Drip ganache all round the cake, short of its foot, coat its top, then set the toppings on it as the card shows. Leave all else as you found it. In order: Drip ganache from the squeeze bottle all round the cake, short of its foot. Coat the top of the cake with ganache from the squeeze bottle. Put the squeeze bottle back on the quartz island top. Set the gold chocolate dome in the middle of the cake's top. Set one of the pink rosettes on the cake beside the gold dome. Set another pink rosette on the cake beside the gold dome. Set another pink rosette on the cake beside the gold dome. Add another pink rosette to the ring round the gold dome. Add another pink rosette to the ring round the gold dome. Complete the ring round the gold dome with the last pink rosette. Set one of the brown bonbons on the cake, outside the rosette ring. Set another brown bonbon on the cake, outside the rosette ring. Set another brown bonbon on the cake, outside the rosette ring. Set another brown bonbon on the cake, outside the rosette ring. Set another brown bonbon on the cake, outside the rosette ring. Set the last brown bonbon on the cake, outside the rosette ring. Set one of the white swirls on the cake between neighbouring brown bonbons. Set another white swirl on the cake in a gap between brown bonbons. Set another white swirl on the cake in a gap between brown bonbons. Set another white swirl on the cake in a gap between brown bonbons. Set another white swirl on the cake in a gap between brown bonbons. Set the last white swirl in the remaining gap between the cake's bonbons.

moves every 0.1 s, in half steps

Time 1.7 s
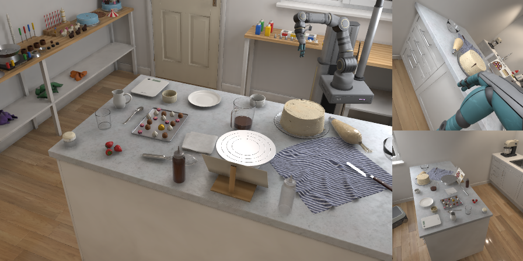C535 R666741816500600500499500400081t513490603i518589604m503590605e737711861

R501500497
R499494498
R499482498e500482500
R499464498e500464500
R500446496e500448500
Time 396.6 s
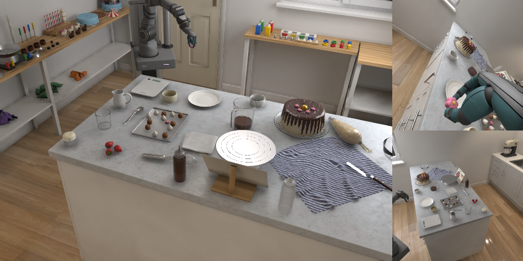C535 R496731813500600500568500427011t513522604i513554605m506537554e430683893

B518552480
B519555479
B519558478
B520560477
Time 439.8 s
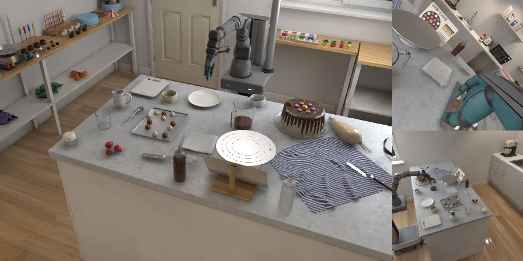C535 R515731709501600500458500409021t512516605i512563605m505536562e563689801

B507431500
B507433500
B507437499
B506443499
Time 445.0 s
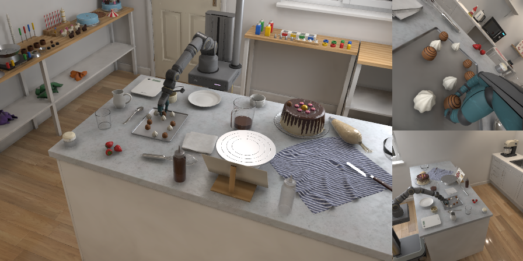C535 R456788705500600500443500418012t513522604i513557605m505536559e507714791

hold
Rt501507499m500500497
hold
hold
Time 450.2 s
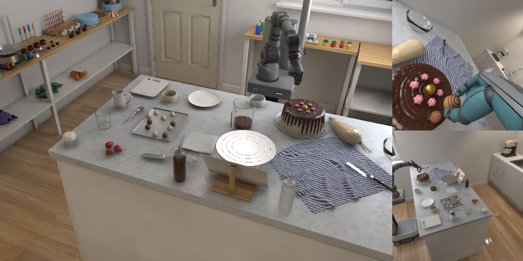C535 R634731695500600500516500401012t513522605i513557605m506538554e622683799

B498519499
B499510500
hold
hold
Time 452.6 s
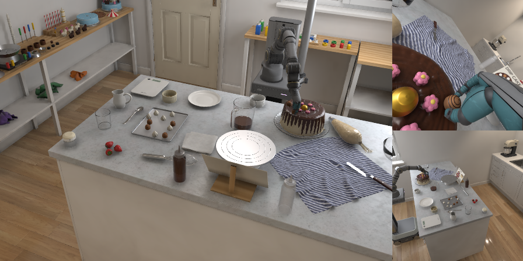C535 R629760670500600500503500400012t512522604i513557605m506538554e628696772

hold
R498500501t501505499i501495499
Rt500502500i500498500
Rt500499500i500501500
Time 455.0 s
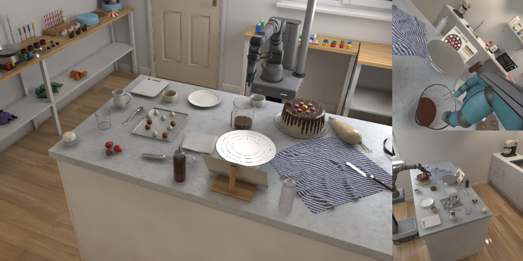C535 R570731692500600500459500409020t513516605i513563605m506536562e616688786

R475496509500504500500
hold
hold
hold
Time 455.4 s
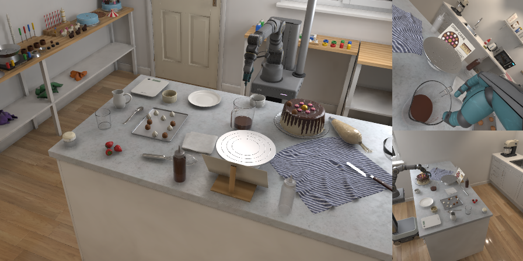C535 R568731693500600500458500409020t513516605i513563605m506536562e615688786

R500500500
hold
B501494500
B502485500
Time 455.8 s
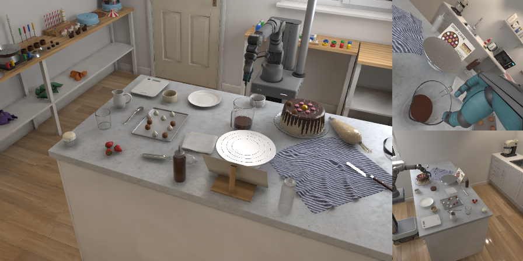C535 R568731693500600500458500409020t513516605i513563605m506536562e615688786

B503474501
B505463501
B506454501
B507446501
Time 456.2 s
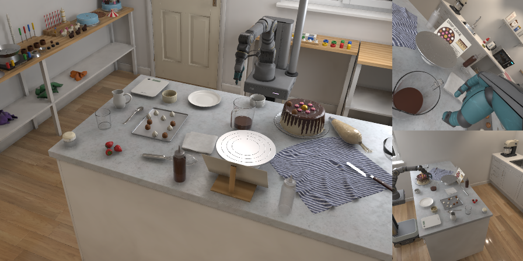C535 R553731697500600500458500409020t513516605i513563605m506536562e601688790

B508440501
B509435501
B509433501
B509432501
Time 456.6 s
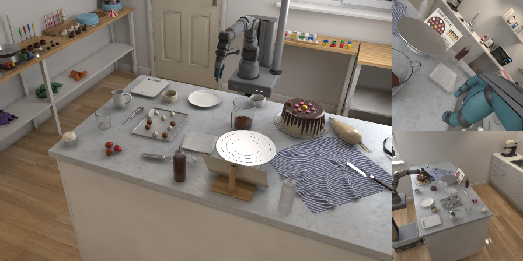C535 R527731704500600500458500409020t513516605i513563605m506536562e575688797

B509434501
B509436501
B508441501
B507448501
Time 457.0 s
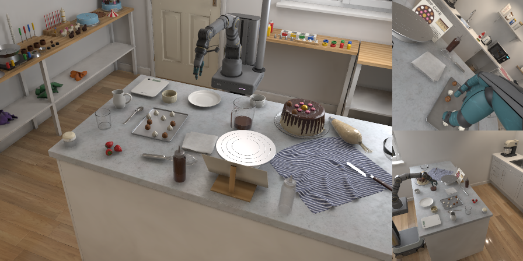C535 R501731710500600500458500409020t513516605i513563605m506536562e548688803

B506456501
B505465501
B503475501
B502486500
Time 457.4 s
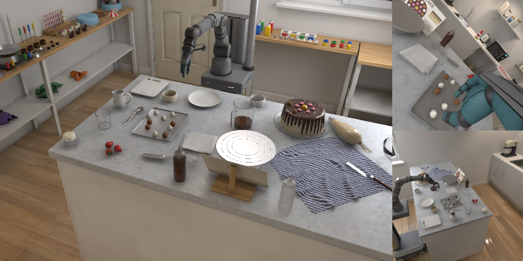C535 R486731714500600500459500409020t513516605i513563605m506536562e533688807

hold
hold
hold
hold
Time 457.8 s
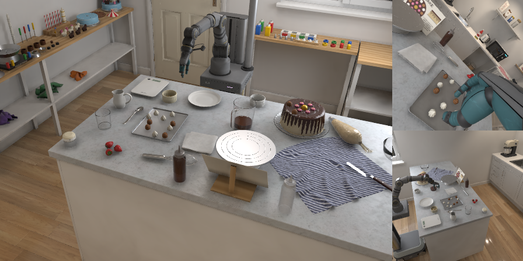C535 R485731714500600500459500409020t513516605i513563605m506536562e532688808

hold
R488510483498504496500t500499500i500501500
R477522464498510495500
R460542439495520489500
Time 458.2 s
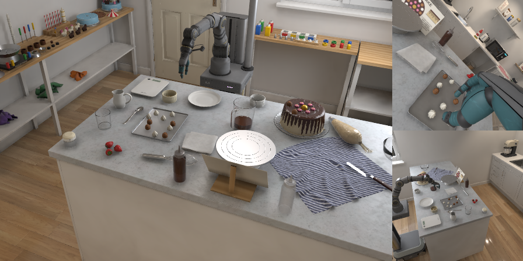C535 R484732713501600500457500410021t513516605i513563605m506536562e531690805

R451558423491530484500
R445574415487538480500
R443586416483546477500
R447598421479550477500
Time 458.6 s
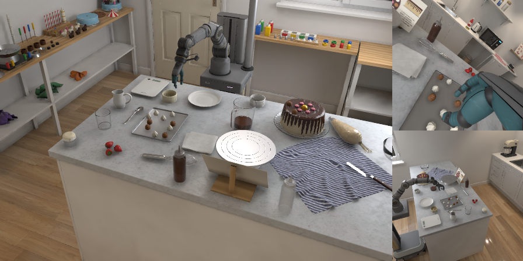C535 R477742700510599493441501419022t513516605i513563605m505536562e525700793

R450606428476552476500
R456614436475552478500
R463620446474552481500
R471624458475548483500
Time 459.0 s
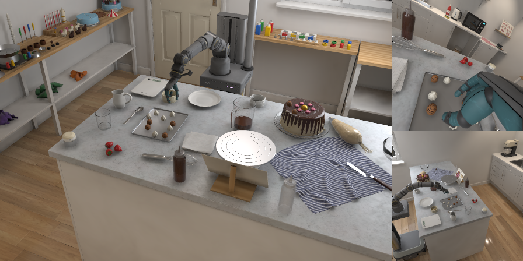C535 R470759689518596477421501438022t513516605i513563605m505536562e521712785

R480622470476542486500
R488606483483530490500
R492584492487522495500
R495552498
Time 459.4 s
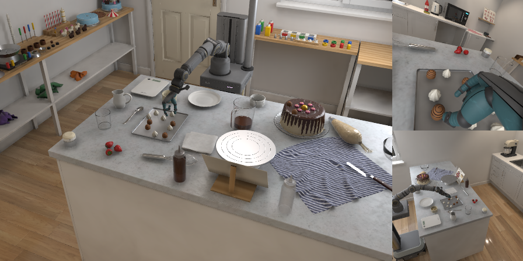C535 R467777685519591464411500454022t513516605i513563605m505536562e522719781

hold
R500510500
hold
hold
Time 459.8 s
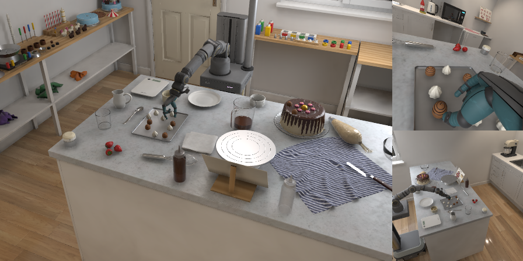C535 R467780684518591462410500457022t513516605i513563605m505536562e523720780

hold
R506520489
R513540479
R513548475
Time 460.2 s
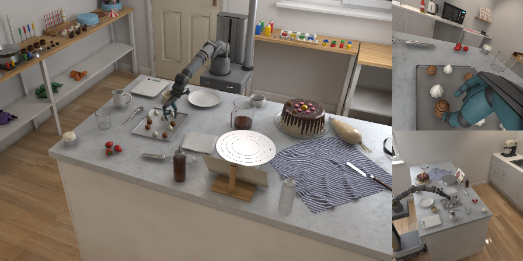C535 R468782683518591462410500457022t513516605i513563605m505536562e523723779

R511540480
R506524489
hold
hold
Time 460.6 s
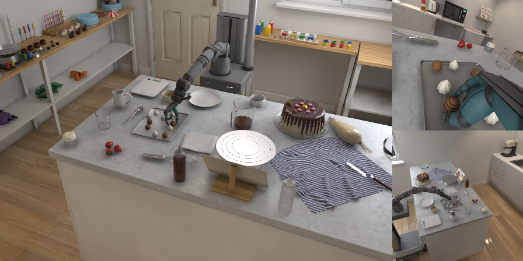C535 R469788681518591462410500457022t513516605i513563605m505536562e523727777

hold
hold
Rt500505500i500495500
hold
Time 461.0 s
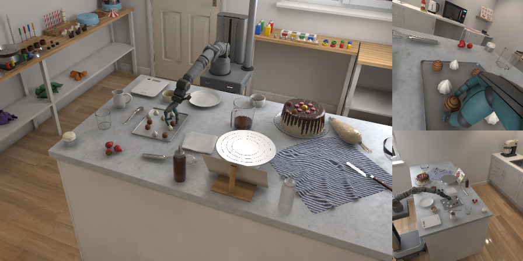C535 R469788680518591462410500457021t513516605i513563605m505536562e523727777

Rt500505500i500495500
Rt500505500i500495500
Ri500495500
Rt500502499i500497499
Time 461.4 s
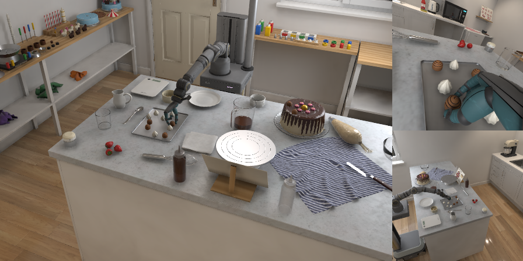C535 R469788680518591462410500457014t513521605i513558606m506536562e523727777

Rt500506498i501494498m500500498
Rm500500497
Rt501508499i501493499
Rt501507499m500500497
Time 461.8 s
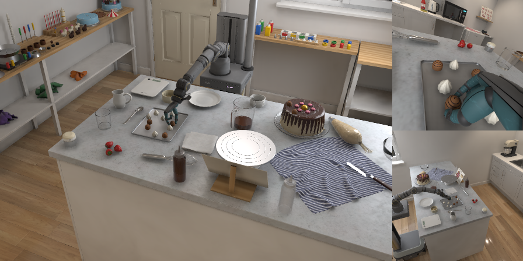C535 R469788680518591462410500457013t513521604i513557605m506536560e523727777

Rm500500497
hold
hold
R498478501m500500498
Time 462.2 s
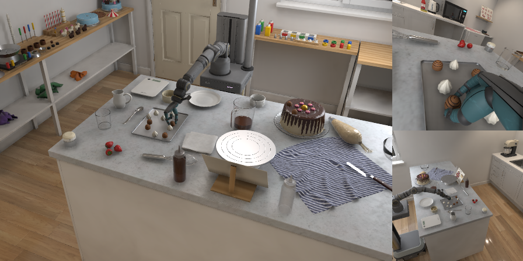C535 R469788680518591462410500457012t513522604i513557605m506536557e523727777

R501454502
R506420504500498500500
R516396506502494499500m500501498
R534384513505486502500
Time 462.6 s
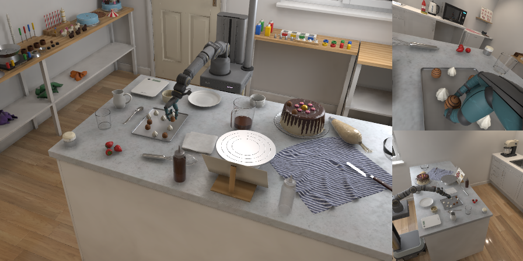C535 R470778681518591462410500456012t513522604i513557605m506537555e523723779

R554382522508476503500
R575390530510466507500
R588400535512460508500
R600412539513452510500
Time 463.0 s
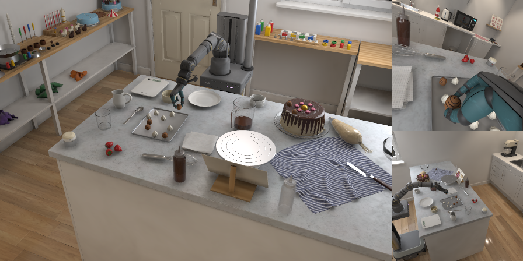C535 R480761685521593469418500443013t513522604i513557605m506537554e528709785

R606422542514448511500
R614430544514444511500
R617436546513442514500
R620440547513440514500
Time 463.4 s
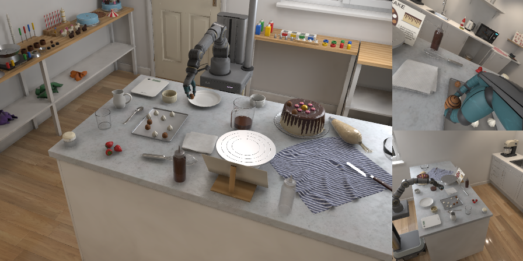C535 R497750692522596482437499422013t513522604i513557605m506537554e533698794

R621444547512440517500
R622450548510440517500
R624454548508440518500
R625458549506440519500
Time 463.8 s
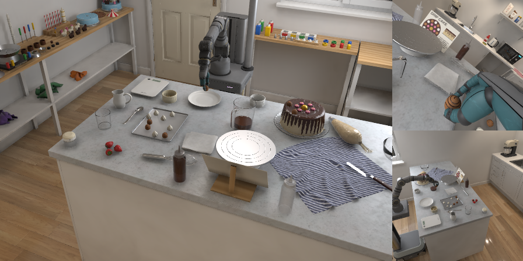C535 R517742699516598493465499406013t513522604i513557605m506537554e537690803

R626458551505442517500
R626462551504446518500
R628464552503450516500
R623468550502454514500
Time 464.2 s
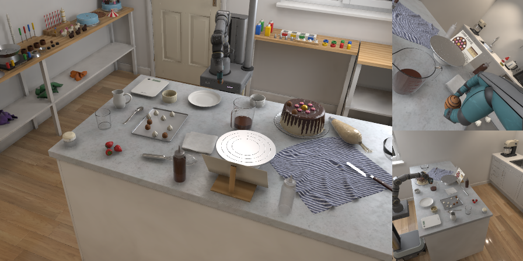C535 R536736707507600499495499400013t513522604i513557605m506537554e540686812

R618470548501460513500
R600476543500470509500
R580482532499478507500
R551490521
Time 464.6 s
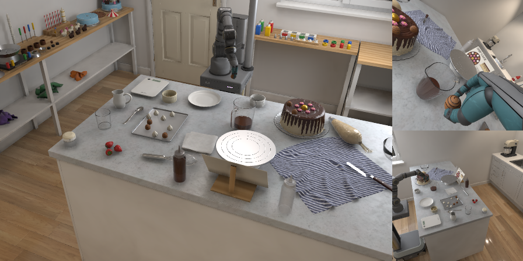C535 R553732714501600500514500401013t513522604i513557605m506537554e543683818

R525494511
hold
R501498502502498499500
hold
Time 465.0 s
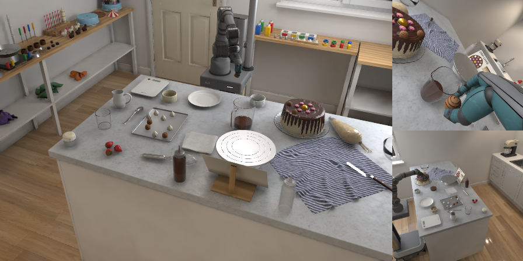C535 R556731716500600500516500401013t513522604i513557605m506537554e543683819

hold
hold
hold
B499506500
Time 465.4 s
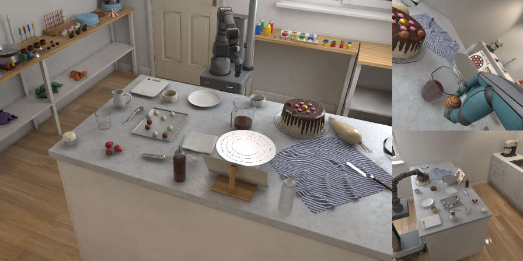C535 R556731716500600500517500401013t513522604i513557605m506537554e543683819

B498515500
B496527499
B495538499
B494547499
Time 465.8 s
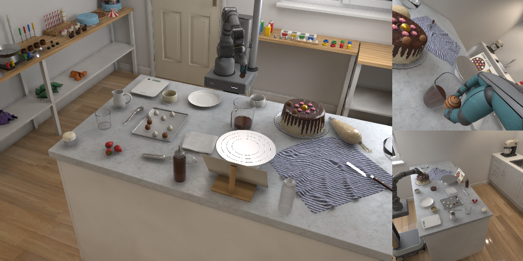C535 R566731713500600500517500401013t513522604i513557605m506537554e553683817

B493554499
B491560499
B491565499
B491567499
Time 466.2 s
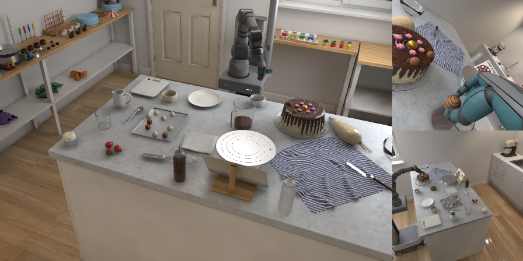C535 R590731707500600500516500401013t513522604i513557605m506537554e577683810

B491567499
B490565499
B491562499
B492557499
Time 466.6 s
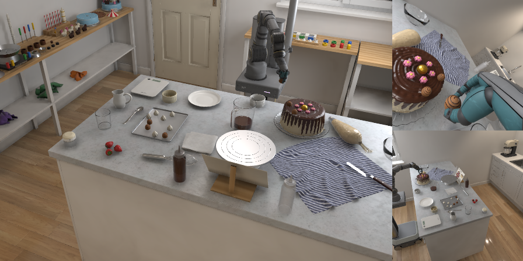C535 R617731700500600500516500401013t513522604i513557605m506537554e604683803

B493549499
B494540499
B496531499
B498520500
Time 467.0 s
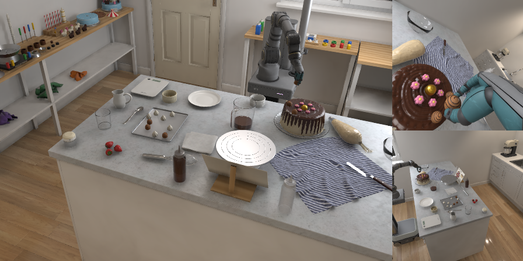C535 R634731695500600500516500401013t513522604i513557605m506537554e622683799

B499509500
hold
hold
hold
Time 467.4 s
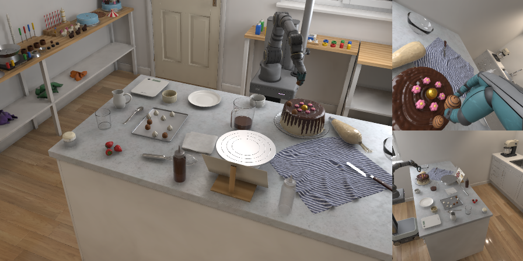C535 R636731695500600500516500401013t513522604i513557605m506537554e624683798

hold
hold
hold
R504504479500510496500
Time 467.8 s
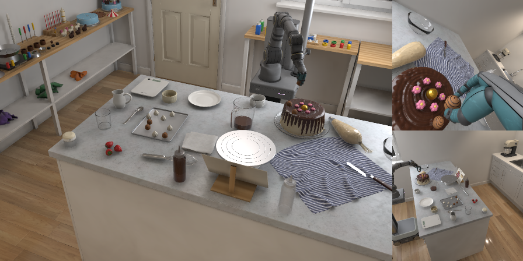C535 R636731695500600500516500401013t513522604i513557605m506537554e624683798

R512510458501522488500
R517516435500538480500
R520522423499552474500
R521524420497562469500
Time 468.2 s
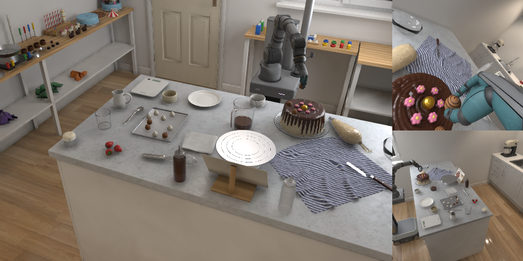C535 R639733687509600500500500400013t513522604i513557605m506537554e626686791

R520528423494566468500
R521530425490568467500
R520536427488568468500
R522546427484568468500
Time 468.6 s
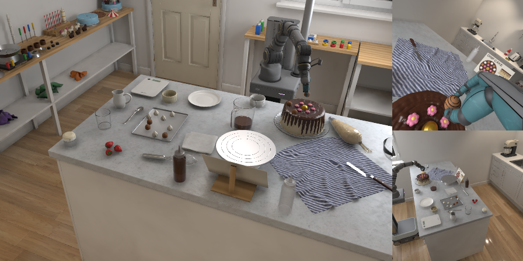C535 R643738674524597491464500407013t513522604i513557605m506537554e630691782

R523560429483566471500
R520582441485552476500
R514598459489536485500
R505596478492520492500
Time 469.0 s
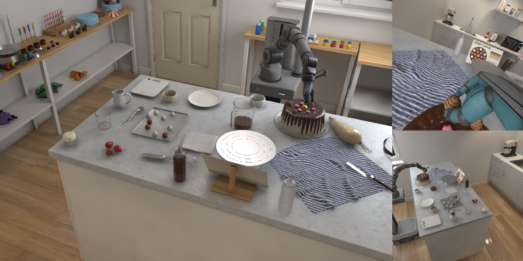C535 R647749664532592475438500422013t513522604i513557605m506537554e637697775

R502578490
R499550498
hold
hold
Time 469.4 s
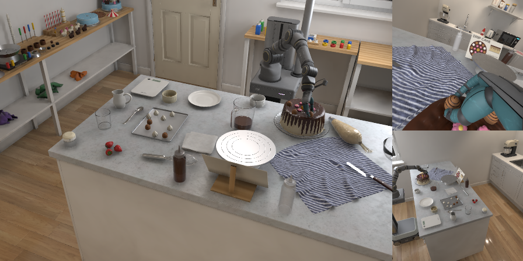C535 R647759662532591472435500424013t513522604i513557605m506537554e640700773

hold
hold
hold
hold
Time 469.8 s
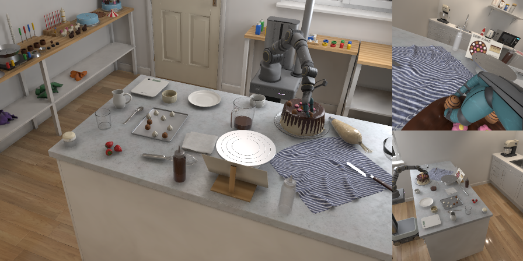C535 R647760663532591472435500424013t513522604i513557605m506537554e640700773

hold
hold
hold
Rt500503499i500497499
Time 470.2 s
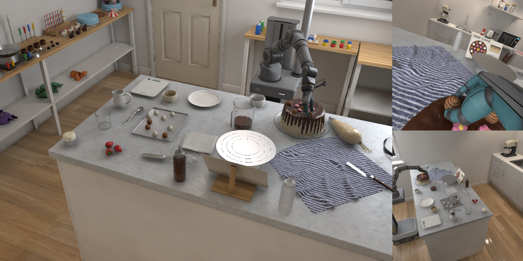C535 R647760663532591472435500424013t513522604i513557605m506537554e640700773

R496500500t500499500i500499500
Ri500501500
R498498501t500499500i500502500
R498486501t500498500i500503500
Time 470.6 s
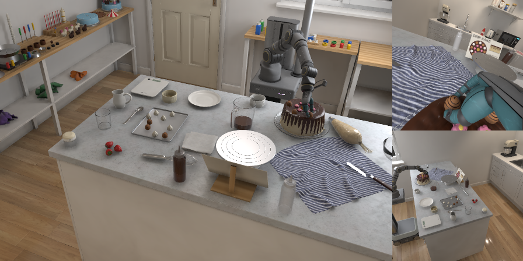C535 R647760662532591472435500424015t513520604i513559606m506537554e640700773

R496468502t500497500i500503500
R487442506t500497500i500503500
R470424511m500499504
R441418524503498503500t500498500m500499506
